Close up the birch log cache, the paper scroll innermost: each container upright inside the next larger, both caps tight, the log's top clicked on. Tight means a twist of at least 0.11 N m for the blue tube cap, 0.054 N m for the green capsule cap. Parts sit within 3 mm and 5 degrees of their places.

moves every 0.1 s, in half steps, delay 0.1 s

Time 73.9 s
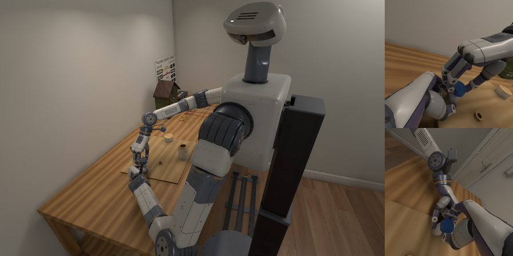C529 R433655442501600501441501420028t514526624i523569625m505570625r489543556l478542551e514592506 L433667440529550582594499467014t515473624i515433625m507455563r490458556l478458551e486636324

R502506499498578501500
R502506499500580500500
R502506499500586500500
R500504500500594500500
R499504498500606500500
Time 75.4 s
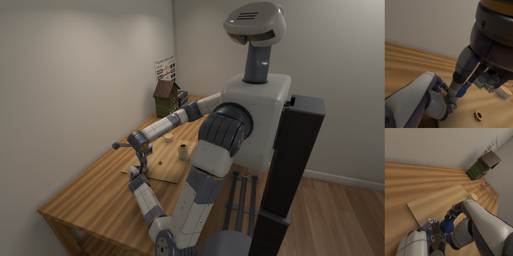C529 R433656441500600500490500599028t514526624i523569625m505570625r489543556l478542551e497598470 L433667440529550582594499467014t515473624i515433625m507455563r490457556l478458551e486636324

hold
R502504499500500500500t503526491i498486496m500486494
R502504499500498500500t501513497i499493499m500493498
R502502499500494500500t500499500i500501500m500500501
R502502499500484500500t500498500i500502500m500502500
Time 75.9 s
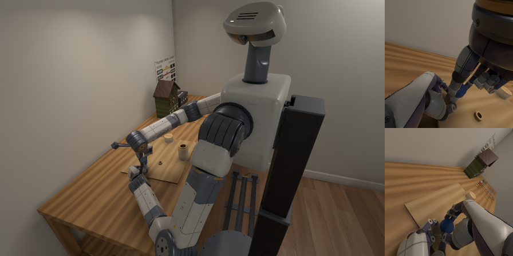C529 R433656441500600500489500599029t514525624i523569625m505570625r489543556l478542551e497598470 L433667440529550582594499467014t515473624i515433625m507455563r490457556l478458551e486636324

R500500500500472500500t499496500i500504500m500504500
R500500500498444501500t500493500i500506500m500507500r500499502l500499502e509486554
R501498502498414501500i500506500r501497504l500499503
R503500503499390498500i500503500m501502500r500498506l501498506
R503498503500384500500t501499500r500499504l501499503e534464603
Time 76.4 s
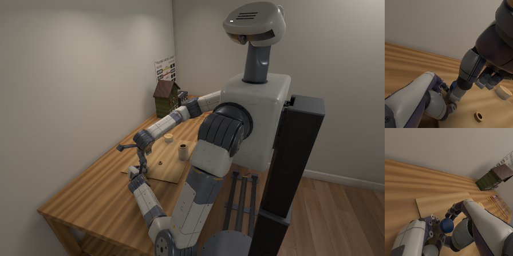C529 R433656441500600500446500584044t514518624i524577625m505577625r490540559l478541553e501595485 L432667440529550582594499467014t516473624i515433625m507455563r490457556l478458551e486636324

R501498502500382500500i500499500l501498503
R500498500498382501500r500500502l501499503e540458590
R500500500497384499500
R503500501497386499500r500500502l500500502e528450560
R501498502498396501500r500500502
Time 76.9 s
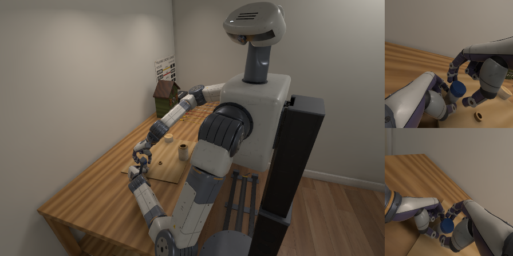C529 R434656441501600501400501501044t515517624i524576625m506576625r490540564l479539558e509585505 L433667440529550582594499467014t516473624i515433625m507455563r490457556l478458551e486636324

R499496503499416503500r500500502l500500501e499436520
R496498501498434501500
R496498501498440501500
R496498501498442501500
R496498501498444501500
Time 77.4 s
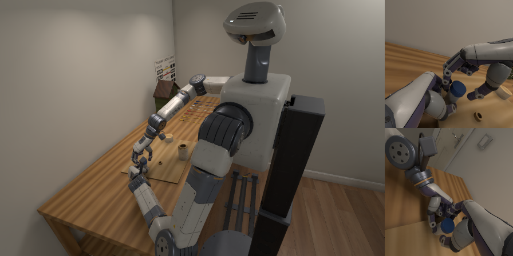C529 R434656441500600501420500440044t515517624i524576625m506576625r490540566l479539560e508574507 L433667440529550582594499467014t516473624i515433625m507455563r490457556l478458551e486636324

R498498501500444500500e509556495
R500500500500438500500e512582487
R501500502500426500500e503590467
R500502500500414500500
R498502501500400500500
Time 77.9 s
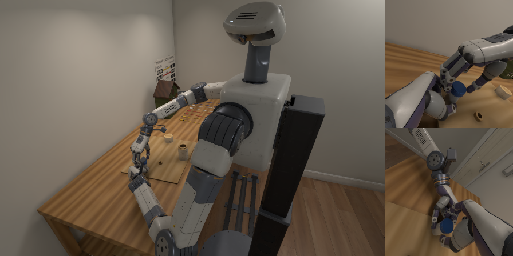C529 R433655442500600500463500407044t515517624i524576625m506576625r490540566l479539560e508590501 L433667440529550582594499467014t516473624i515433625m507455563r490457556l478458551e486636324

R497500499500390500500
R499500496500392500500
R499498496500404500500
R500498500502436499500
R498498501502470499500
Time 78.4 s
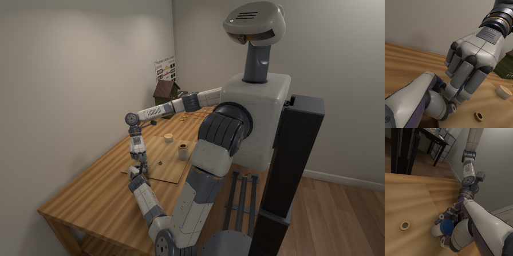C529 R433656441500600498544499410044t515517624i524576625m506576625r490540566l479539560e495589474 L432667440529550582594499467014t516473624i515433625m507455563r490457556l478458551e486636324

R500500504504492500500
hold
hold
hold
R497500499500502500500t500508500i500492500m500492500
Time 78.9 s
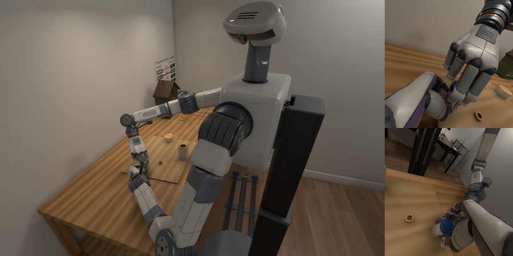C529 R433656442500600500551500414044t515517624i524576625m506576625r490540566l479539560e494588472 L433667441529550582594499467014t516473624i515433625m507455563r490457556l478458551e486636324

R499500498500504500500t500503500i500498500m500499500
R500500500500508500500t501513498i499494499m500495499r500500498l500500498
R501500502500514500500t500503500i500495500m500495500r501500500l501500500
R501500502500524500500t500498500i500496500m500496500r500500501
R501500502500538500500t501505499m500498499r500500501e524506566
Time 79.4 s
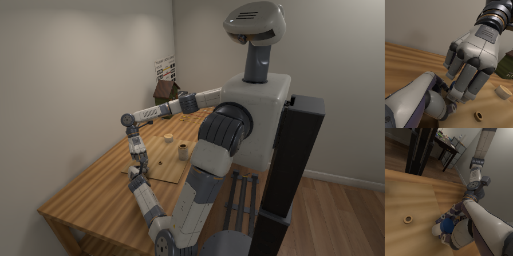C529 R433656442500600500544500410032t515523624i524570625m506571625r490540565l479539559e496589477 L433667440529550582594499467014t516473624i515433625m507455563r490457556l478458551e486636324

R501502502500568500500t502520495i499494498m500494497r500500498l500500498
R501504502500594500500t503531491i499489497m499489496r500500497
R503502501498604501500t503528491i498487496m499488496r500500497l500500497e565510608
R503504501499602503500t503528490i498484495m499485495r500500497l501500497
R502504499499594503500r500500497
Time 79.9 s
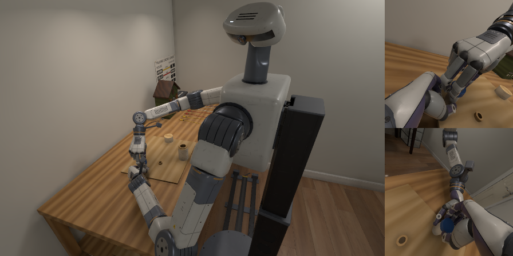C529 R433656442501600501480501402029t515526624i524570625m506571625r490540563l479539557e508591500 L433667440529550582594499467014t516473624i515433625m507455563r490457556l478458551e486636324

R502504499501584502500t503528490i498484496r500500497l501501498
R502504499500576500500i498485496r500500497l500500498
R502504499500574500500e520508518
R501504497498576501500r500501497l500500498e528546507
R500504500500580500500
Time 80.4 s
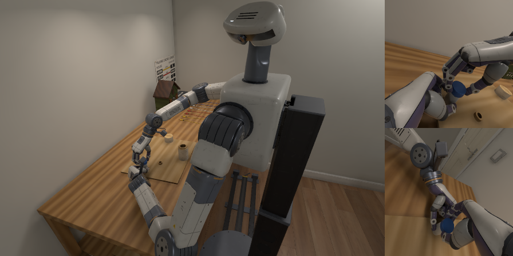C529 R434656441500600500422501437028t515526624i524569625m505570624r491540559l479539553e514590508 L433667440529550582594499467014t516473624i515433625m507455563r490457556l478458551e486636324

R500504500500588500500
R497504499500600500500r499501499l500501499
R497504499503610501500
R497504499502616499500
R499504498502618499500r500502499l500501499
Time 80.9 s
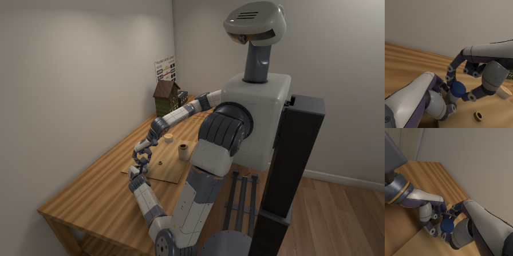C529 R433656441500600499401500513028t515526624i524569625m505570624r490541557l479540552e514603498 L433667440529550582594499467014t515473624i515433625m507455563r490457556l478458551e486636324

R500504500502620499500e459536400
R500504500504620499500e449510395
R499504498503620497500e438474401
R500504500503614497500e435448411
R500502500501602497500e443446421
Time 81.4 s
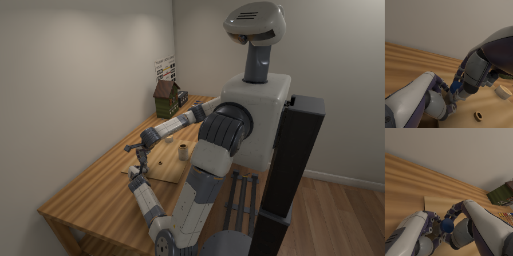C529 R433656441499600499457501590028t515526624i524569625m505570624r490543556l478541551e501603476 L433667440529550582594499467014t515473624i515433625m507455563r490457556l478458551e486636324

R502502499501576497500e462460437
R502502499501540497500
R503502501501514497500
hold
hold
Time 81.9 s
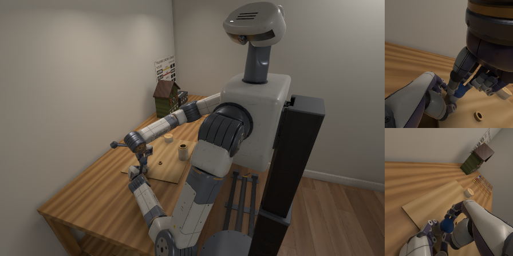C529 R433656441499600500499500600028t515526624i524569625m505570624r490543556l478541551e497598468 L433667440529550582594499467014t515473624i515433625m507455563r490457556l478458551e486636324

R502502499499496498500t503523493i498487497m500489497
R500500500499490498500t501509498i499495499m500496499
R500500500500478500500t500499500i500501500m500501500
R502500499500462500500t499497500i500503500m500503500
R503498501500430500500t499496500i500504500m500505500e512486566
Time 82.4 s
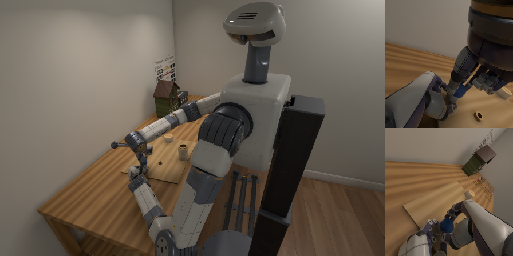C529 R433656441500600500489500599032t516524624i524571625m505571625r490543556l478541551e497597472 L433667440529550582594499467014t516473624i515433625m507455563r490457556l478458551e486636324

R501498502500402500500t499493500i500506500m500507500r500499502l501498502
R501498504500386500500i500504500m501503500r500498506l500498505e528466605
R503500501500382500500i500502500r500499504
R503498501500382500500t500499500r500499503e538460597
R503500501499380498500r500498504l500501503
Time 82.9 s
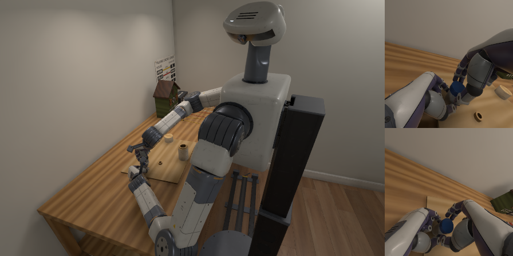C529 R433656441500600500418500557044t515517624i524577625m506577625r490541560l478539555e504590495 L433667440529550582594499467014t516473624i515433625m507455563r490457556l478458551e486636324

R501498502499382498500e537454576
R501500502498386501500l501500502
R498498501498402501500r500500502l501500501e511440536
R498498501498420501500l500500501e498434518
R496496501498432501500r500501501l500500501
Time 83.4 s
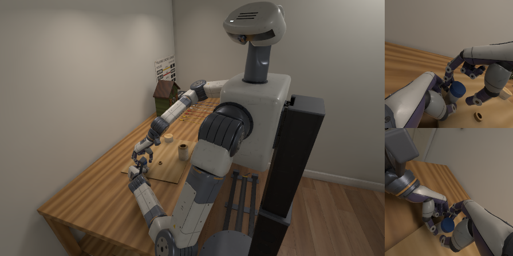C529 R434656441501600501405501469044t515517624i524577625m506576625r490539565l479540558e509577507 L433667440529550582594499467014t516473624i515433625m507455563r490457556l478458551e486636324

R496498501498438501500r500501501
R494498502498442501500
R494498502498444501500l500499501e504528499
R498500501500444500500e512568498
R498500501500434500500e514592486
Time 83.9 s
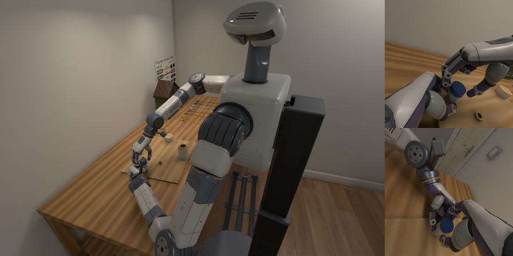C529 R433656442500600500433500426044t515517624i524577625m506576625r490540566l478539560e509578506 L433667440529550582594499467014t516473624i515433625m507455563r490457556l478458551e486636324

R500500500500422500500e504594464
R500500500499412498500
R500502500500400500500
R497500499500392500500
R499500496500398500500
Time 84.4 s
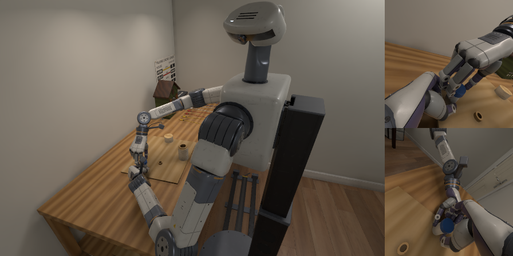C529 R433656442500600500498500400044t515517624i524577625m506576625r490540566l478539560e503591491 L433667440529550582594499467014t516473624i515433625m507455563r490457556l478458551e486636324

R499496496500416500500
R500498500502454499500
R499498503502482499500
R500500504
hold
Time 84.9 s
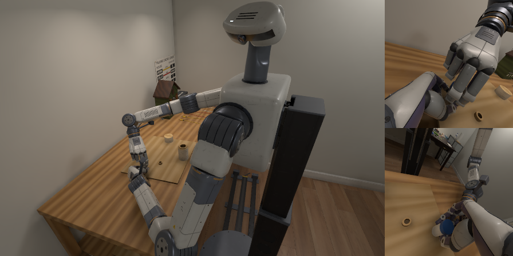C529 R433656441501600499544499410044t515517624i524577625m506576625r490540566l478539560e495589475 L433667440529550582594499467014t516473624i515433625m507455563r490457556l478458551e486636324

R498500501503500501500t500502500i500498500m500498500
R498500501t500508500i500492500m500492500
R498500501501504502500t501509499i499496499m500496499r500500499l501500499
R501500502500508500500t500504500i500495500m500496500r499500500l501500500
R501500502500512500500t500497500i500496500m500501500
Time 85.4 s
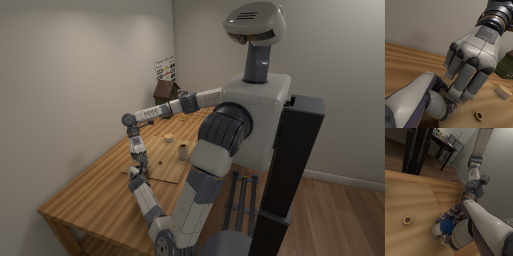C529 R433656442500600500543500409033t515524624i523572625m506572625r490540566l479539559e496589477 L432667440529550582594499467014t516473624i515433625m507455563r490457556l478458551e486636324

R501500502500522500500t501506499i500496500m500496500r500500499l500500499
R500502500500532500500t502520495i499492498m499491497r500500497l500500498
R501502502500558500500t502522494i499491497m499490497l501500497e537510578
R501504502500586500500t502518495r500500497
R503504503500602500500t502520494i498489497m500490496r500500497l501501497
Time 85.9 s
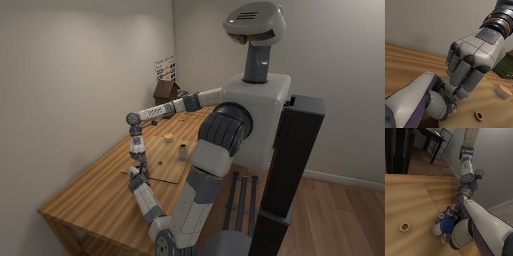C529 R433656442500600501513501401029t515526623i524570625m506570625r490540563l479539557e503591491 L432667440529550582594499467014t516473624i515433625m507455563r490457556l478458551e486636324

R504504500498604501500t502522493i498487497m500488496e559496589
R502504499499596503500t502526491i498486496m500487495r500500497l500500498
R502504499499586503500r500501497l500500498e531480548
R501504497500580500500l500500498e527504528
R502504499500578500500m500487496r500501498l500501498
